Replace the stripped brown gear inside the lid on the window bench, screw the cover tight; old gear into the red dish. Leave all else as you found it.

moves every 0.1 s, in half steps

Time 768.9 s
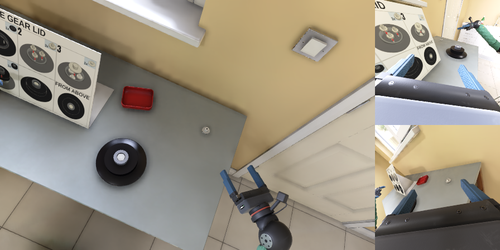C564 R576686299466522591591534526110e584734139 L393687343598515511509512401110e274753258

R499498498500500500470 L499496498500500500460
R486498504492498497500 L509486511513498501460
R465500514481492493500 L527468531532494503460
R442502522467490486500e522466563 L543450551549492506500
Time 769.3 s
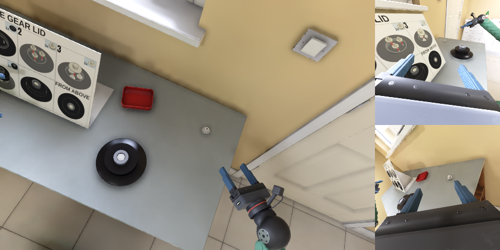C564 R571687301464532587591533526080e586731142 L397683348598514515511528405110e275751263

R427504524456490480500e527452584 L551438560563488509500
R418498517447490476500e533430597 L557428562571486507464
R417492505445494470500 L555422554573488506500
R414486495447496465500 L554418546576488507500
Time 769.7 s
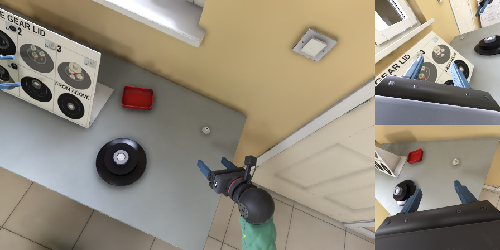C564 R553687304470569565595522520080e592717161 L409668361595509530514573433066e278742281

R408486482446496459500 L554414537578486507500
R405490470444496453500 L553414529579488506500
R405502470448492443500 L553410520584488506500
R415520482454488437500 L551408510587488502500
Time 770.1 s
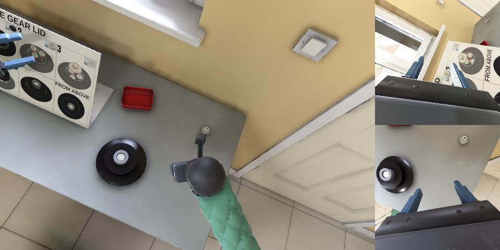C564 R533687299502595533597490522080e594697186 L420649368592492539513599489066e283732297

R437536498477490445500e486438585 L551408497589488503500
R470542516509494461500e503448521 L549414487589490502500
R473550517531490486500e511490475 L548416470590490501500
R456556514539480513500 L545426460588490500500
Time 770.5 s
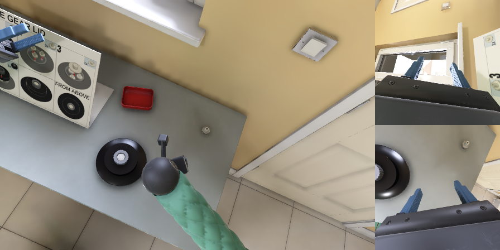C564 R524698302521589541591467525080e593686193 L431632365589469533509584553066e287723308

R437558507540474530500 L545440453585492499500
R425548499539472537500 L540454453578496498500
R418536489536474541500 L537466450573496497500e461362524
R412524481535474543500 L535474442574496495500e490408526
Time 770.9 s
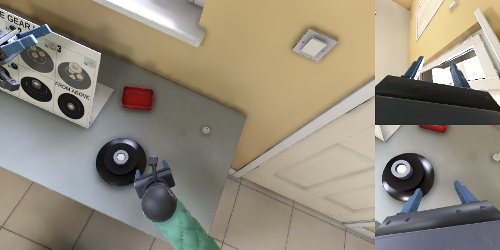C564 R507708302488576564592484537080e593705180 L440623355588454514506539592066e281701315

R411514474536472545500 L543484430579498495500e519452533
R426504472531476539500e473594435 L549498423583500495500e537474538
R444494473523484531500 L554508416587502493500e548482542
R468494482514490520500 L557520413588504491500e556488545
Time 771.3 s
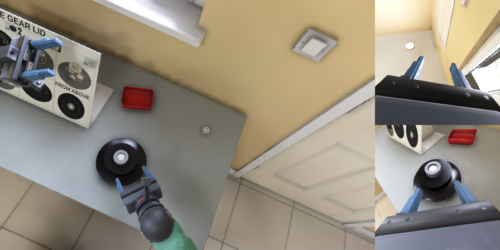C564 R492709296460556573587499548080e589722167 L451623338585451483506476597066e287694322

L559532412587506489500e565498545
L563544410587510489500e574506548
L565556411587512489500
L566566413588514486500
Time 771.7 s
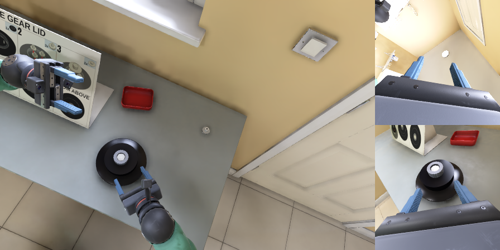C564 R492709296459555573587500549080e588724165 L465635320579467448507421560066e302694332

L564568418587516484500
L561574426587518483500
L556580435584520482500
L552584446583524480500
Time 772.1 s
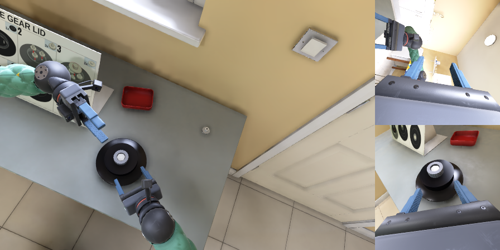C564 R492709296459555573587500549080e588724165 L478653305567499426498400499066e320695341

L547584454582528478500
L542580466580530479500e585492527
L537578475580534477500e586486525
L527572488575536477500
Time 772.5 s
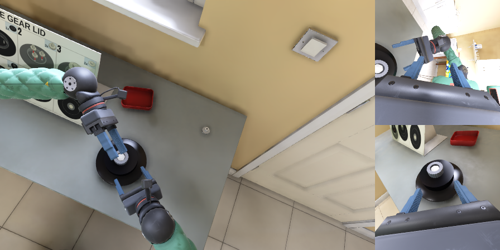C564 R492709296459555573587500549080e588724165 L487671299551536422475420446066e339694347

L523568496575540477500
R499496498 L516560506575544477500
L513554514573548478500
L507544521567550478500
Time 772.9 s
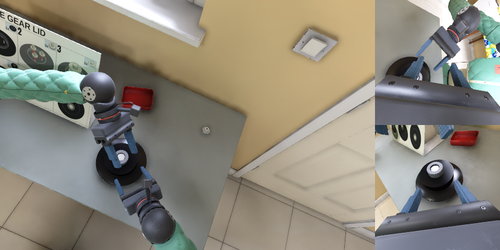C564 R492709296459555573587500549080e589724165 L491685301536569437441464428066e352691350

L503538527567556478500e548474509
L498528529561556483500
L496518530557558485500e535462508
L494512531556562488500e530454508
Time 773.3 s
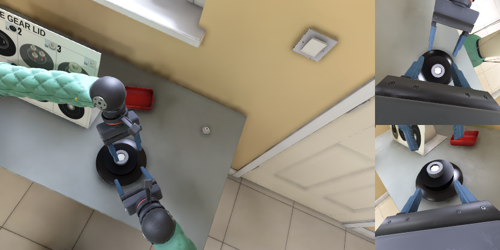C564 R492709296459555573587500549080e588724165 L490691308523589460412501453066e360684352

L491506533556566488500e527460505
L489502529553572491500
L487498525548572496500
L488494521548576498500
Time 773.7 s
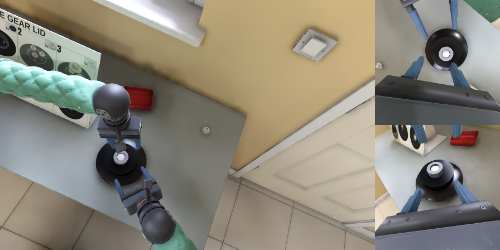C564 R492709296459555573587500549080e589724165 L488692315513598487402514510066e365676353

L486490517545578502500
L485490511539580504500
L486494504535582508500e512472501
L489500496527582512500e503448503
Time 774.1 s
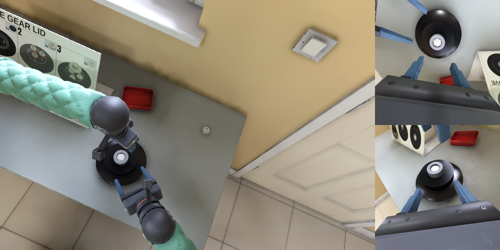C564 R492709296459555573587500549080e588724165 L486691317507599509426500567066e367669353

L490508487521584512500e504454500
L489524481508582514500e503492501
L491540475496576515500e507518501
L495548478486558513500
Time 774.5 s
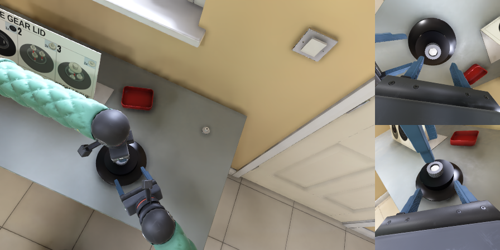C564 R492709296459555573587500549080e589724165 L484698313503600509476492597066e367664353

L495544480481540511500
L494528487485520507500
hold
L499498498
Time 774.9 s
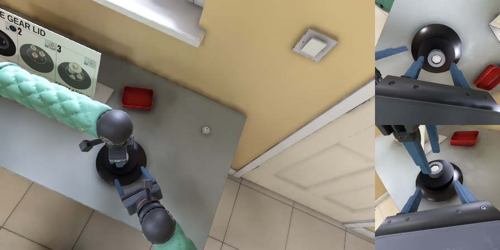C564 R492709296459555573587500549080e589724165 L483703311500600500490500599066e367669353

hold
hold
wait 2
R497496497 L497496497
hold
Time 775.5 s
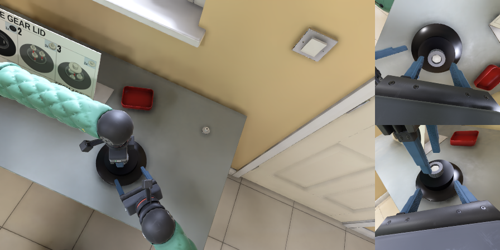C564 R492709296459555573587500549080e589724165 L483703311500600500490500599066e367669353

R497496499
hold
hold
R495518504 L501514497
R493536510 L503532497
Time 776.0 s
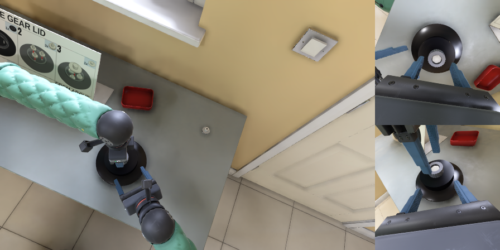C564 R492710296459555573587500549080e588725165 L484704311500600500489500599066e367670353

R493542510 L501540497
R496536506 L499532498
R496532502 L499520498
R497524499
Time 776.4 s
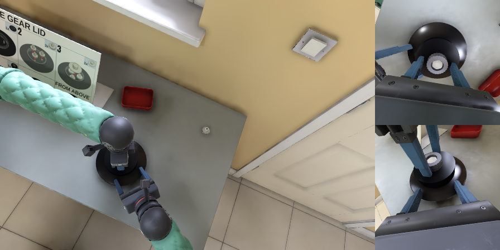C564 R491718298459554573587500549080e586730164 L484712311500600500489500599066e367674353

R499518498
L497498499500500500460
L498498501500500500460
L500498500500500500460
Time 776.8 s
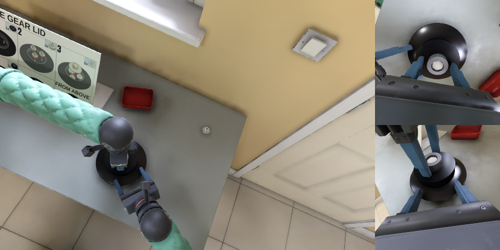C564 R491718298458552574587500549080e586731163 L484712310500600500489500599065e367674353

L500498500500500500460
L499496498500500500460
L499496498500500500490
L499496498500500500490
L499496498500500500490
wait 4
L500496500500486500500
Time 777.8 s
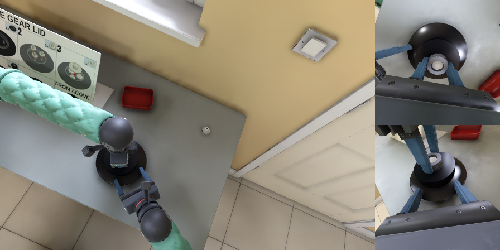C564 R491718298458552574587500549080e586731163 L484712310500600500489500599046e367674353

L500496500500468500500
L500496500500450500500
L500496500500436500500
L500496500499416498500
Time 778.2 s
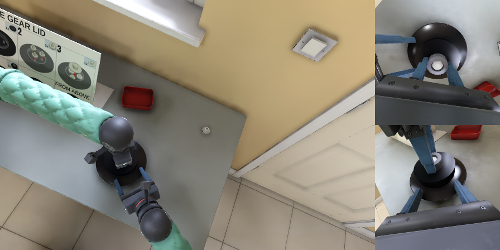C564 R491718298458552574587500549080e586731163 L484712310500600500457500590046e367675353

L500496500499402498500e502498499
L500496500500396500500
L500496500500396500500
L500496500500396500500
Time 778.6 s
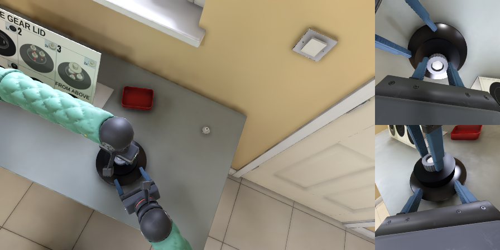C564 R491718298458552574587500549080e586731163 L484712310500600500406500535046e367674353

L500496500500398500500
L500496500500398500500
L498496501500394500500
L498496501500394500500e502500499
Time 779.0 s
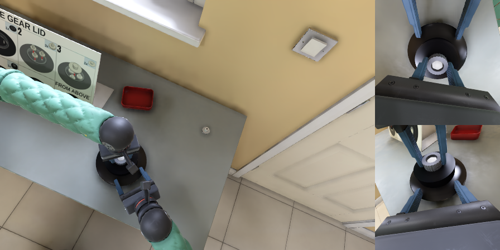C564 R491718298458552574587500549080e586731163 L484712310500600500409500458046e367675353

L498496501500398500500
L498496501500398500500
L498496501500396500500
L497496499500396500500
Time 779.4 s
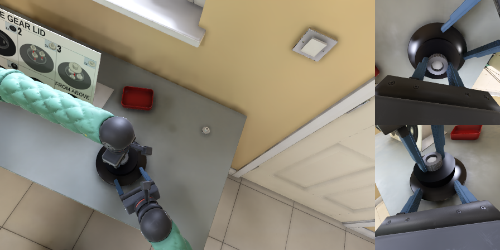C564 R491718298458552574587500549080e585730162 L484712310500600500465500406046e367675353

L497496499500396500500e498500501
L497496499500398500500
L497496499500396500500
L497496499500394500500
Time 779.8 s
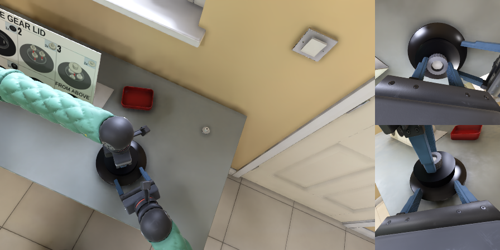C564 R491718298458552574587500550080e585730162 L484711311500600500542500409046e367675353

L497496499500396500500
L497496499500396500500e500502500
L497496499500396500500
L499496498500398500500
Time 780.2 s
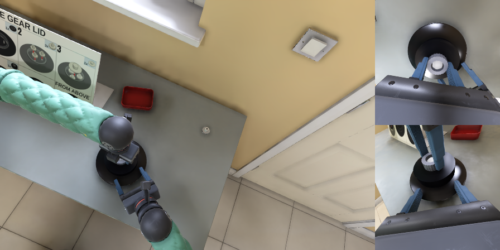C564 R491718298458552574587500550080e585730162 L484711311500600500594500466046e367675353

L499496498500396500500
L499496498500396500500e504500500
L499496498500400500512
L499496498500422500500
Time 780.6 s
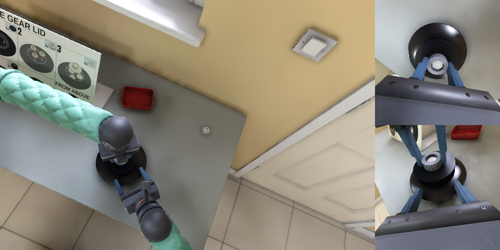C564 R491718298458552574587500550080e585730162 L484711311500600500591500542052e367675353

L499496498500450500500
L499498498500474500500
hold
hold
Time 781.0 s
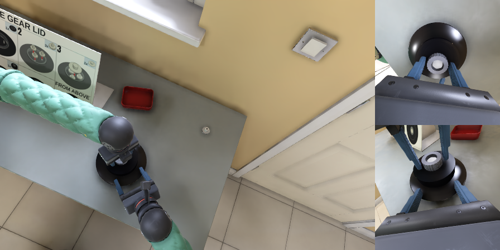C564 R491718298458552574587500550080e585730162 L484711310500600500578500562058e367676353

hold
hold
L499498498500544500500
L499498498500588500500
L500498500500604500500e498500501
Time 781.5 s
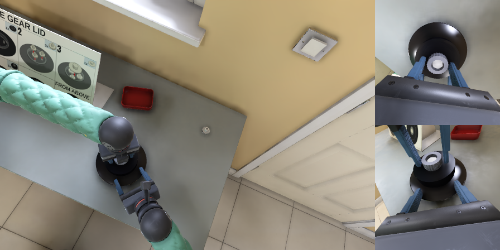C564 R491718298458552574587500550080e585730162 L484711310500600500597500525058e367676353

L498498501500606500500
L497498499500604500500
L499500498500602500500
L500498500500604500500
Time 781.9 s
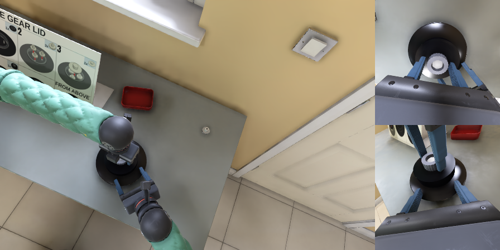C564 R491718298458552574587500550080e585730162 L484711310500600500591500458058e367676353

L500498500500606500500e503498501
L499498498500606500500
L499496498500602500500
L499494498499602498500
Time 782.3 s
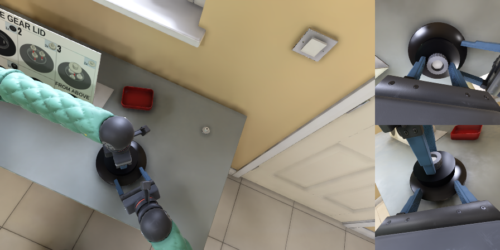C564 R491718298458552574587500550080e586731163 L484711310499600500524500403058e368675353

L499498498499604498500
L498500501500604500500e500498500
L500498500500606500500
L499496498500604500500
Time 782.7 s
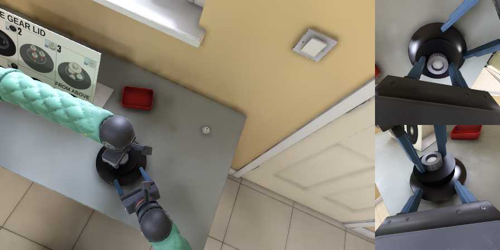C564 R491718298458552574587500550080e585730162 L484711310500600500447500415058e367674353

L499498498500602500500
L500498500500604500500
L499498498499604498500e500500500
L497498499499604498500
